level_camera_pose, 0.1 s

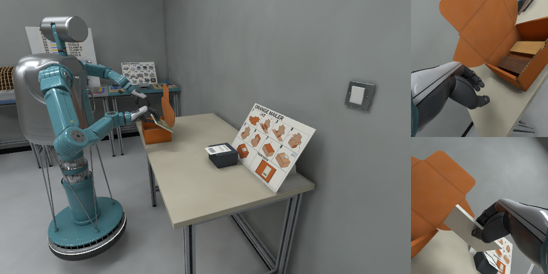R -266 408 1180, 71 60 35, 55 -80 26, 2, tips 15 37 124, 21 55 125, 4 54 125. L -425 452 1527, 9 100 1, -99 9 -7, 24, tips 15 -28 124, 21 -66 126, 4 -67 126. Base. Camera 1366, 0 40 92, 100 -1 0
R434602545571560535555420526002t500500500i500500500m500500500 L394613632509600501401509493024t500500500i500500500m500500500 B500500500

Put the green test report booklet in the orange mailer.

R427602558573560534555420524000t499516494i500490495m501491494
